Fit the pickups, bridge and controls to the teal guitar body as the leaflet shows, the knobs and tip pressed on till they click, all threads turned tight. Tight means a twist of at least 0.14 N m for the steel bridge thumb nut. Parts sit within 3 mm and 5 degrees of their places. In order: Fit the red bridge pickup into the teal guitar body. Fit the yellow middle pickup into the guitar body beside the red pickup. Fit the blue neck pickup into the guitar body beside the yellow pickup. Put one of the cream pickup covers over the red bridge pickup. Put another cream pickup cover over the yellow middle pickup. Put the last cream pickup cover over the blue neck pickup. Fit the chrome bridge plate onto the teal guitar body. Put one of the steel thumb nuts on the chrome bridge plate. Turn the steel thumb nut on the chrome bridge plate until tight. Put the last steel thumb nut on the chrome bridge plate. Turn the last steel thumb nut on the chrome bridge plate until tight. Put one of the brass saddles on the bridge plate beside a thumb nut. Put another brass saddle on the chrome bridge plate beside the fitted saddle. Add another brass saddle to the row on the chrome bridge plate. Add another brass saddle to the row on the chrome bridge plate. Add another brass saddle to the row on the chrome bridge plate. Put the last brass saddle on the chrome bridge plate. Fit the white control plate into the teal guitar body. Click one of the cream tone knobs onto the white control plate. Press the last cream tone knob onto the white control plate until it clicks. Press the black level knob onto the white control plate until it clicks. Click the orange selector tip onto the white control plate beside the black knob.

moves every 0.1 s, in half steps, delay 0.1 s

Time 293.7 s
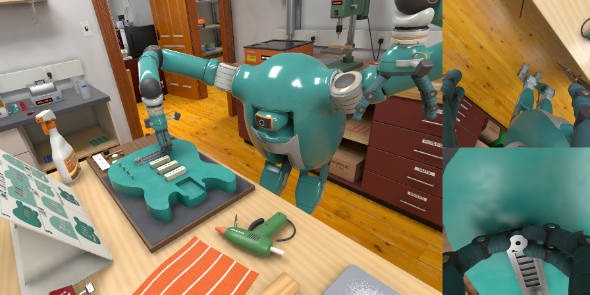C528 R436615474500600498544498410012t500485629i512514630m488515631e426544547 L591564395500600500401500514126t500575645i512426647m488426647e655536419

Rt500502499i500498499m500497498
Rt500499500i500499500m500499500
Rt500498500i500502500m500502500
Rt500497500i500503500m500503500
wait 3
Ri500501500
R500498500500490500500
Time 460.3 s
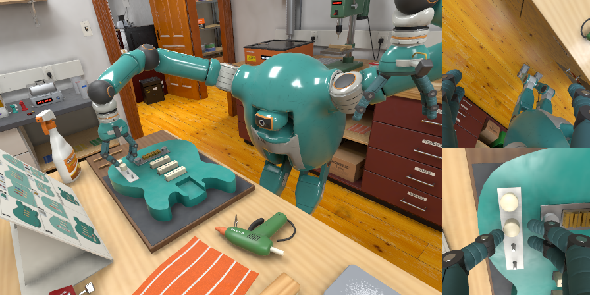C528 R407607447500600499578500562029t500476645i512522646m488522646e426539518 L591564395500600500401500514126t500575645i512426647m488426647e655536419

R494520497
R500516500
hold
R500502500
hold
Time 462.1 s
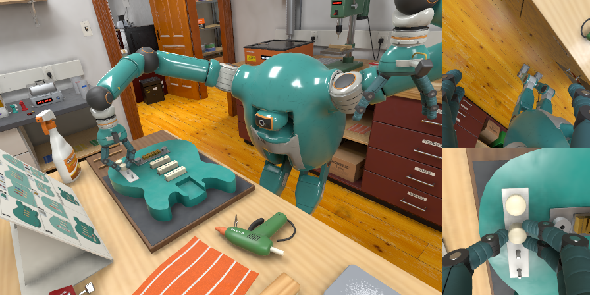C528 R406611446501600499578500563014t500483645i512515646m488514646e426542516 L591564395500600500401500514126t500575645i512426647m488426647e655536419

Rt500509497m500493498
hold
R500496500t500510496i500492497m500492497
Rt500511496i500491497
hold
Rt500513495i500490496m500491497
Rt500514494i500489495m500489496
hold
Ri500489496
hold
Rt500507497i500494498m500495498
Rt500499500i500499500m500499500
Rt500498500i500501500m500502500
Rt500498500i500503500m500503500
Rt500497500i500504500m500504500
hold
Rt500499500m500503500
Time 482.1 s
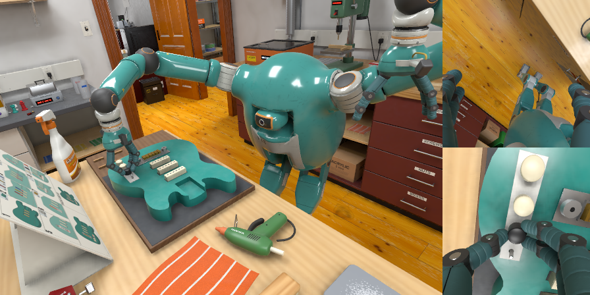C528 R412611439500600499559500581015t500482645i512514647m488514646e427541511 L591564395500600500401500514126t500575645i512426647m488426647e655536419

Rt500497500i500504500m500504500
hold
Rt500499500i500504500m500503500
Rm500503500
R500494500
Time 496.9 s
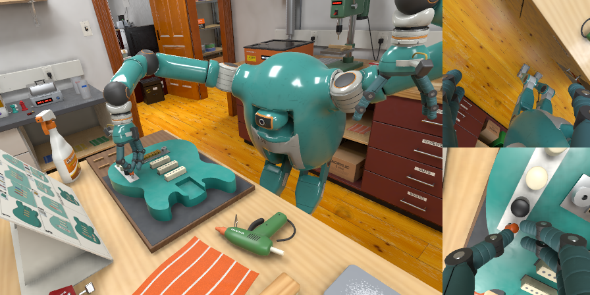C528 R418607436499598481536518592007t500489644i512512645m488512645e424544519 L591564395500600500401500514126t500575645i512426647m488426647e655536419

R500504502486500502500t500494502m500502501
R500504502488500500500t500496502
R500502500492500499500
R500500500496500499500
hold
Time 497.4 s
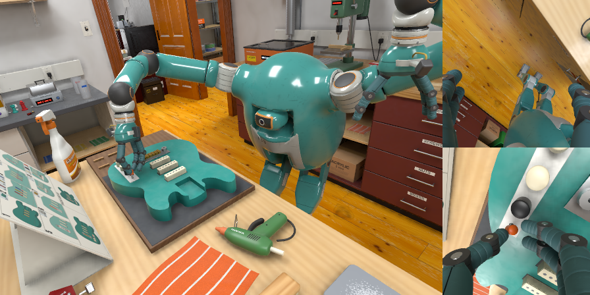C528 R419608436499596471536528589016t500481647i512514646m488514646e423545526 L591564395500600500401500514126t500575645i512426647m488426647e655536419

Rt500502499
Rt500503499
hold
hold
hold
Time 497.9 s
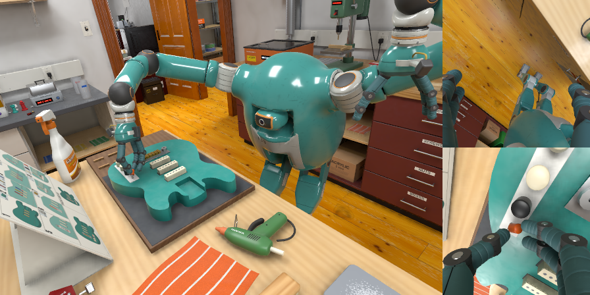C528 R419608436499596471536528589013t500484646i512514646m488514646e423545526 L591564395500600500401500514126t500575645i512426647m488426647e655536419

hold
R500500498
hold
R498500498
R499498496
hold
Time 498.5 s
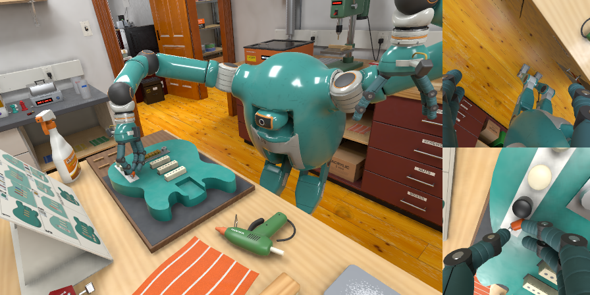C528 R418608435499596471536528589013t500484646i512514646m488514646e423546526 L591564395500600500401500514126t500575645i512426647m488426647e655536419

hold
hold
R500500500
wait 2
R500488500t500499499i500502500m500502500
R500478500500496500500
R500480500504474501500e504490490
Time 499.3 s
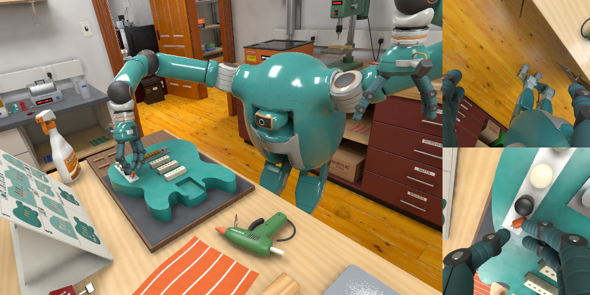C528 R419606435499596471535528589014t500484645i512515646m488515646e423545526 L591564395500600500401500514126t500575645i512426647m488426647e655536419

R500488498510450504500t500499500
R499494496513438506500
R498496498513436506500
R500496498511436508500
R500496498508434510500
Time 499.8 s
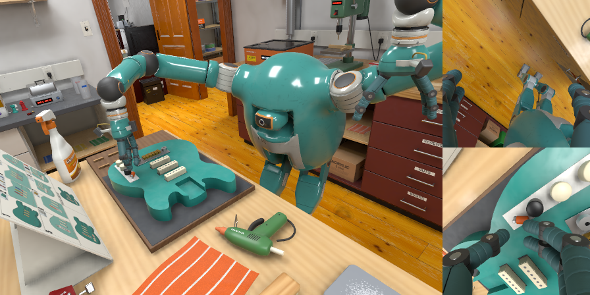C528 R418603435506598481487520597016t500483645i512516646m488516646e424545520 L591564395500600500401500514126t500575645i512426647m488426647e655536419

R500498498508434512500
R500500498508436512500
R500500498506436513500e504496487
R498502498504434513500
R500502498502434513500
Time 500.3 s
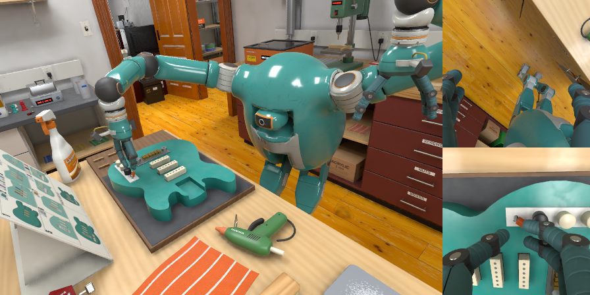C528 R418603434502599490431509571016t500483645i512516646m488516646e425546514 L591564395500600500401500514126t500575645i512426647m488426647e655536419

R500506500500436514500
R500504500498436514500
R500504500496436511500
R500502500494434511500e497500518
R500502502494434511500
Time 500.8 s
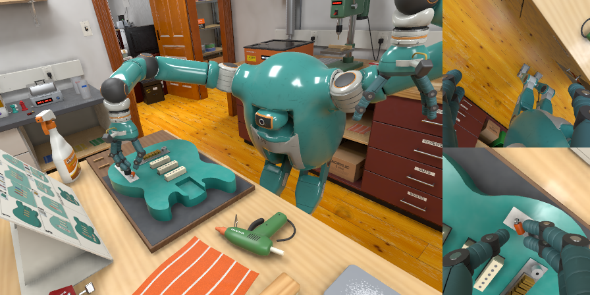C528 R418604434496599487402498518016t500483645i512516646m488516646e424547515 L591564395500600500401500514126t500575645i512426647m488426647e655536419

R500504502492436511500
R500506502490438510500
R500504502488440508500
R500502502489444504500
R498504502493458503500
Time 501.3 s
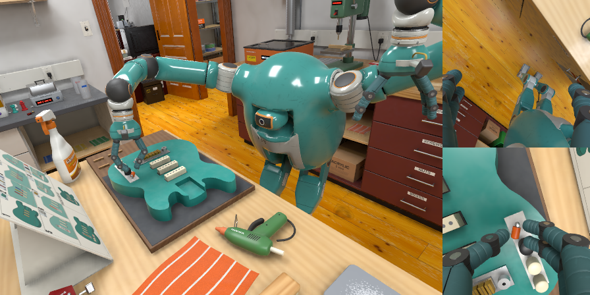C528 R418605434497597476409487460016t500483645i512516646m488516646e423548522 L591564395500600500401500514126t500575645i512426647m488426647e655536419

R498504500496474501500
R500502498498488502500
hold
R500500500500500500500
hold
R500502500
R500506500
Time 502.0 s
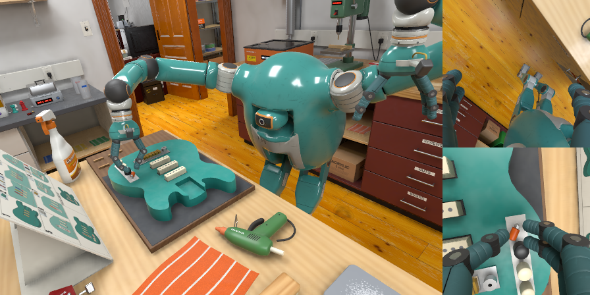C528 R418605434499596473418484446016t500483645i512516646m488516646e422550524 L591564395500600500401500514126t500575645i512426647m488426647e655536419

R500510500
R500512500e502496502
R500510500498498500500
R498510500
R498510502
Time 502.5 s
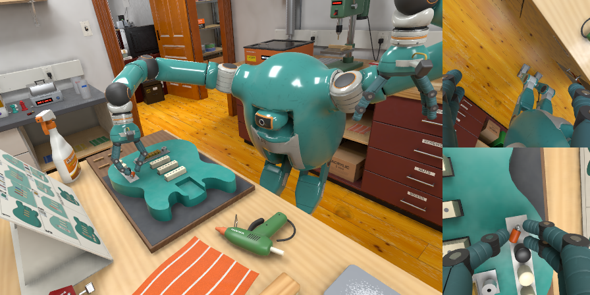C528 R418608434500596472418484445016t500483645i512516646m488516646e422550524 L591564395500600500401500514126t500575645i512426647m488426647e655536419

R500512500
R500512500
R500512500500500498500
R500510500
hold
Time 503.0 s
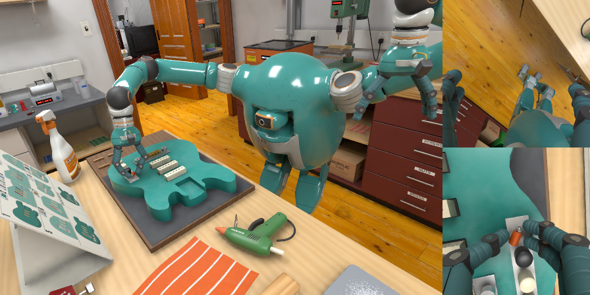C528 R418611434500596472418484445016t500483645i512516646m488516646e422551524 L591564395500600500401500514126t500575645i512426647m488426647e655536419

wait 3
Rt500503500i500497500m500497500
Rt500504500i500496500m500496500
hold
Rt500504500i500496500m500496500
Rt500504500i500496500m500496500
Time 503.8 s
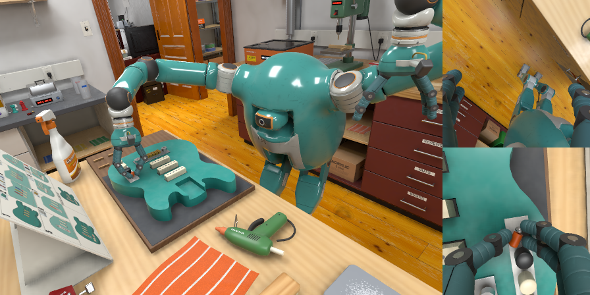C528 R418611434500596472418484445010t500487645i512513646m488514646e422551524 L591564395500600500401500514126t500575645i512426647m488426647e655536419

Rt500504500i500495500m500496500
R500502502t500499500i500501500m500495500
R500502502t500501499i500499499m500499499
Rt500505498i500496498m500497499
Rt500509497i500493498m500496498
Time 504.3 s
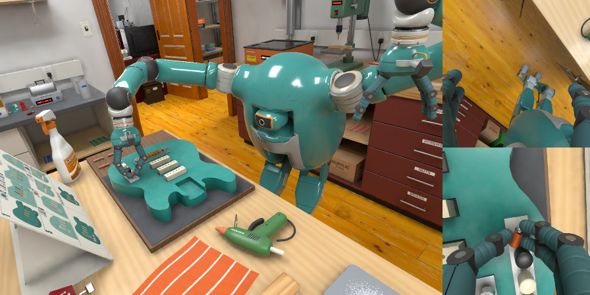C528 R418611434500596472418484445007t500488645i512512647m488512647e422551524 L591564395500600500401500514126t500575645i512426647m488426647e655536419

R500502502500500500500t500508497i500493498m500495498
Rm500494498
hold
hold
R500492500
R500482500
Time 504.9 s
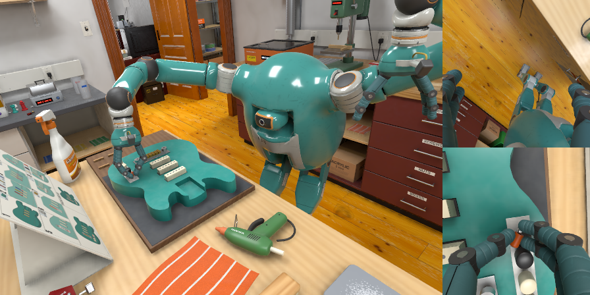C528 R418611434500596472418484445004t500490645i512511647m488512646e422551524 L591564395500600500401500514126t500575645i512426647m488426647e655536419

R504480501505500507500
R510486500510498514500t500503499
R513492498513498518500t500501500i500501500m500496498
R511498498515498521500t500500501i500502501m500496499
R508500499512498522500t500501500
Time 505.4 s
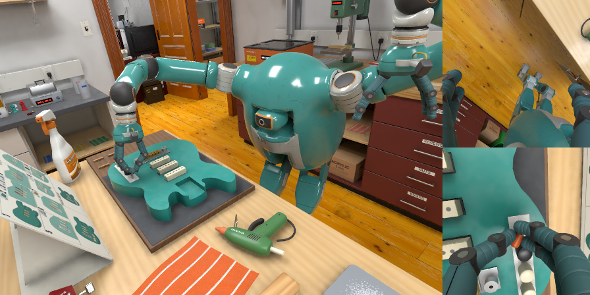C528 R419608435492597478420481443001t500491645i512505645m488512647e423549521 L591564395500600500401500514126t500575645i512426647m488426647e655536419

R508502499512498522500
R508502499512498522500t500503499
R508502499512498522500
R508502499510498522500
R508502499508498524500
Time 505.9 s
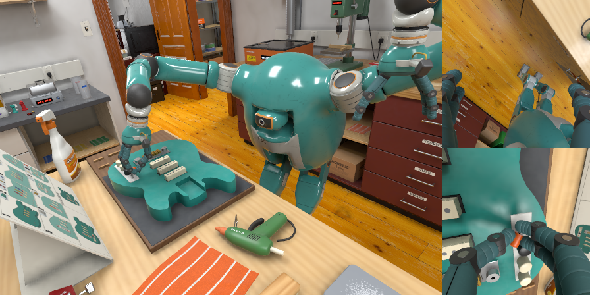C528 R421608435472595489426471439002t500490645i512507646m488512647e425546514 L591564395500600500401500514126t500575645i512426647m488426647e655536419

R508502499508498524500
R508502499508498524500
R508502499508498526500e513486470
R508504499508498526500e513488470
R508504499506498525500
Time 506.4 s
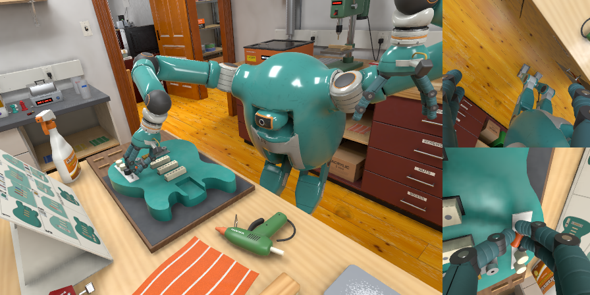C528 R423609435451587495435460435002t500490645i512507646m488512647e427544506 L591564395500600500401500514126t500575645i512426647m488426647e655536419

R508504501504498525500
R508502499502498525500
R510504500504498525500
R508504499502498525500
R508504499502498525500
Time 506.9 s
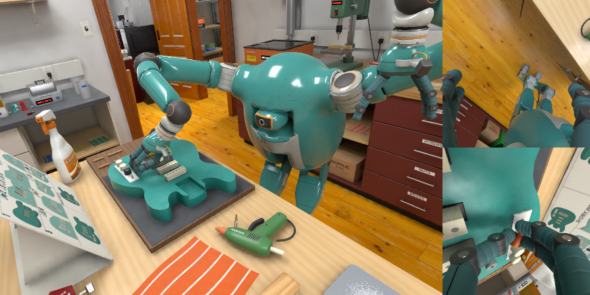C528 R424609435431573498448448432002t500490645i512507646m488512647e431544498 L591564396500600500401500514126t500575645i512426647m488426647e655536419

R508504501500498524500
R508504501500498524500
R508504501498498526500e520498467
R508504501498498526500e527490462
R508502499498498526500e531482463
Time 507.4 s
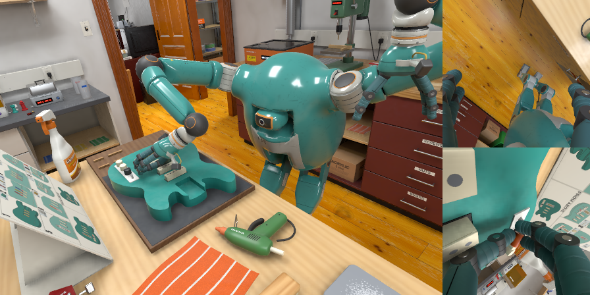C528 R426610435416555496463437432002t500490645i512507646m488512647e435545490 L591564395500600500401500514126t500575645i512426647m488426647e655536419

R508506499496498524500e536488457
R510510500494498523500t500503499i500499500m500495498e536492457
R510514500494498525500t500504498e539502452
R511518498494498525500i500498499e534512453
R511522496491498527500t500502499i500496499m500495499e535524449
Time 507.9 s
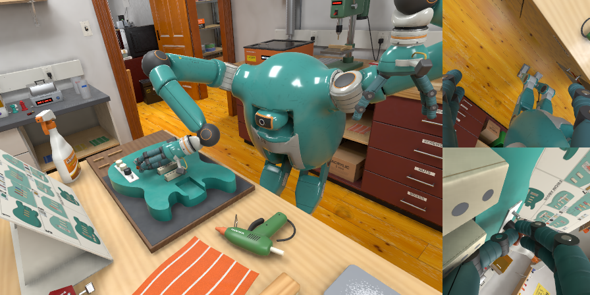C528 R427609436406534492479428434000t500496644i512507646m488510646e443540480 L591564396500600499401500514126t500575645i512426647m488426647e655536419

R513528496489498527500t500501499m500495499e542528442
R497502495500500498500t500501499i500495498e500498502 L497502495
R497504495502500498500t500500499i500493498m500494498e495502503
R500500498t500502499e514510480
Rm500496499
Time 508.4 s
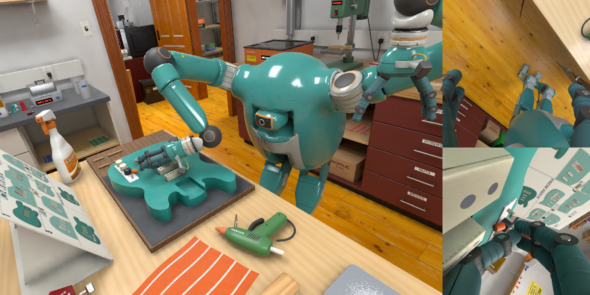C528 R427608436404527488487426434000t500498643i512505646m488506645e446539478 L590565395500600500401500514126t500575645i512426647m488426647e655536419

hold
Rt500502499i500496498m500497499
Rt500499501i500498500m500499500
R502504498
R502500498
R502498498t500501500
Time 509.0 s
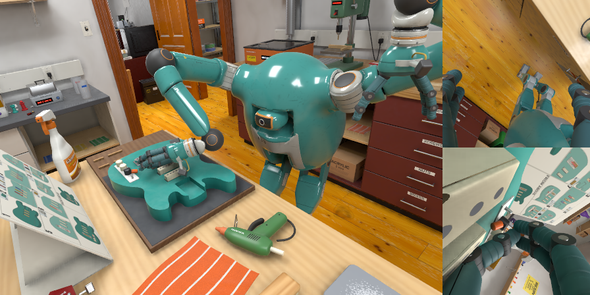C528 R427607436403523488490425435000t500496645i512505647m488506646e448539477 L591564396500600499401500514126t500575645i512426647m488426647e655536419

R502496498498502500500i500497499
R500492498492504497500
R498490500489504496500m500498499
R498490500485504493500t500498500i500500499m500501500 L500500500
R500488500481504491500t500492500i500507499m500506500
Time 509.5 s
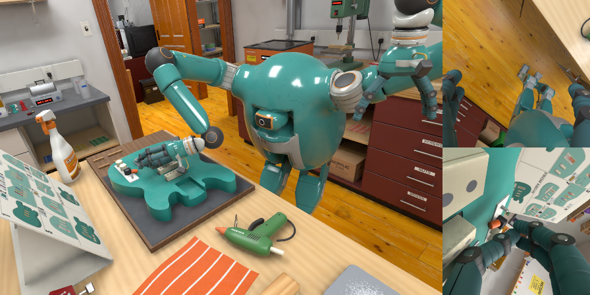C528 R427605436404525489487422439000t500496645i512505647m488506646e447538478 L591564395500600500401500514126t500575645i512426647m488426647e655536419

R500486502477504490500t500487501i500511500m500510501
R500488502476504488500t500488501i500511501
R498488500476506488500m500506500
R498488502474506487500t500497500
R496488501470506485500
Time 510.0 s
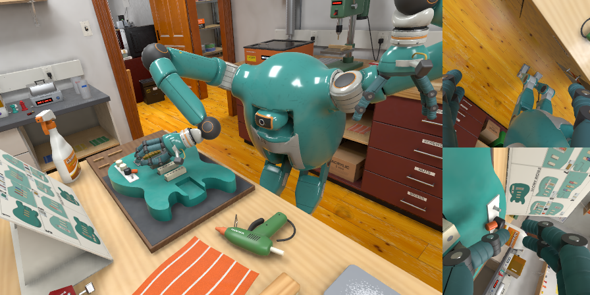C528 R427602436406533487475412459016t500483646i512516647m488515647e443535483 L591564395500600500401500514126t500575645i512426647m488426647e655536419

R493488505470506485500i500501500m500501500
R491490507468506484500
R487494506467508482500
R485498506467508482500
R485500507466508484500
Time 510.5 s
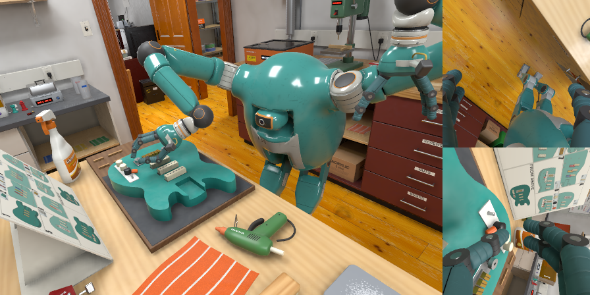C528 R425599437411543482459410489017t500482646i512517647m488516646e437534494 L591564395500600500401500514126t500575645i512426647m488426647e655536419

R486502508466506484500
R486502508464506484500
R486504508465508482500
R486506508467508482500
R487504506466506484500
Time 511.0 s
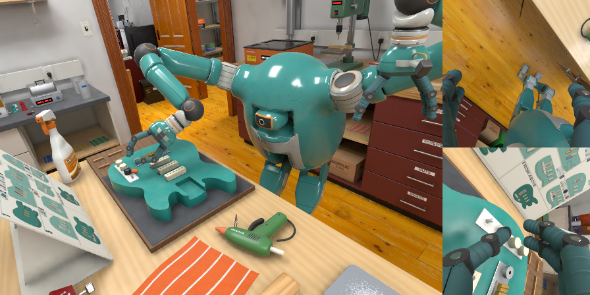C528 R422600439417549473445420521017t500482646i512517647m488516646e430537506 L591564395500600500401500514126t500575645i512426647m488426647e655536419

R489508506466506484500
R491510505468506484500e488508536
R493510505468506484500
R495510503470506485500
R495512503472506485500
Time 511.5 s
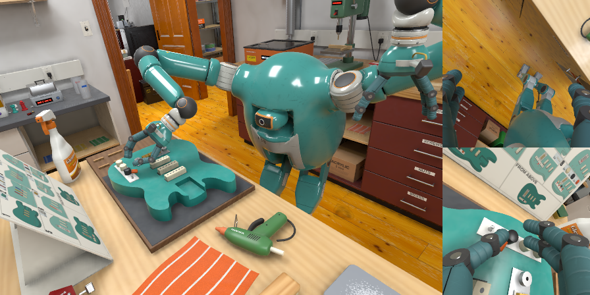C528 R420602440423552462436440548017t500482646i512517647m488516646e426540516 L591564395500600500401500514126t500575645i512426647m488426647e655536419

R496512501474506487500
R498510500474506487500
R500508502477504490500
R500508502479504490500
R500508500481504491500
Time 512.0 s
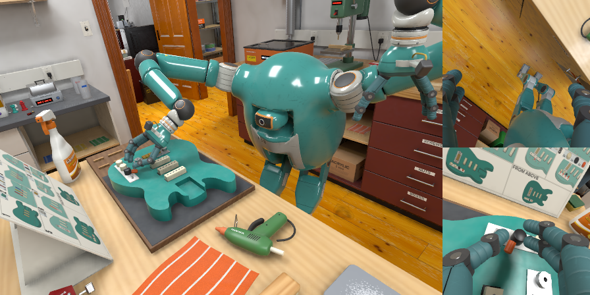C528 R419605440427551454433461563017t500482646i512517647m488516646e424545523 L591564395500600500401500514126t500575645i512426647m488426647e655536419

R500508500485502493500
R500504500492500497500
hold
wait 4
R498500502
hold
